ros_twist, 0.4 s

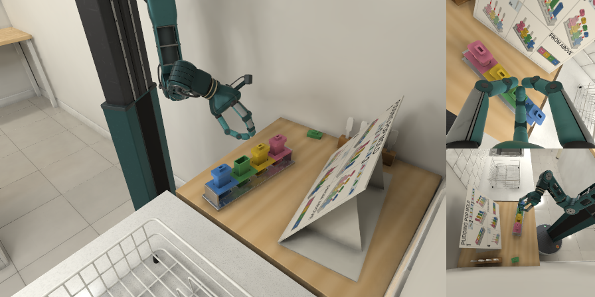R 421 -211 1085, 68 -17 -71, -18 -98 6, 7, tips 0 -14 151, 10 6 150, -9 5 150. Base. Camera 599 -906 1549, -28 76 -59, 95 32 -5

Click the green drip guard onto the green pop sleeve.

twist: {linear: {x: 0.060, y: 0.105, z: 0.007}, angular: {x: -1.21, y: -0.23, z: 0.86}}
gripper: {position: 0.013}
thumb: {thumb_x: 0.000, thumb_y: 0.000, thumb_z: 0.000}
index: {index_x: 0.000, index_y: 0.000, index_z: 0.000}
middle: {middle_x: 0.000, middle_y: 0.000, middle_z: 0.000}
cmd_vel: {linear: {x: 0.000, y: 0.000}, angular: {z: 0.000}}
